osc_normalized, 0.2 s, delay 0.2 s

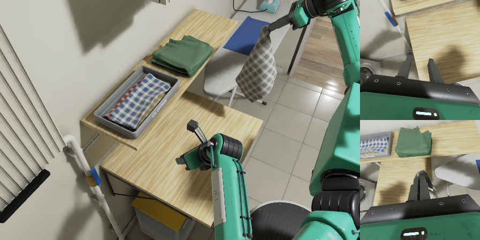R 453 -231 533, 73 9 -68, 12 -99 -1, 3. L 522 280 326, 61 -10 -79, -36 -92 -17, 38. Base. Camera 285 716 1110, 32 -55 -77, -87 -50 -1

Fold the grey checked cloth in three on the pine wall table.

[0.095, 0.152, -0.091, 0.001, 0.011, 0.042, 0.93, 0.000, 0.000, 0.000, 0.000, 0.000, 0.000, 0.32, 0.000, 0.000, 0.000]
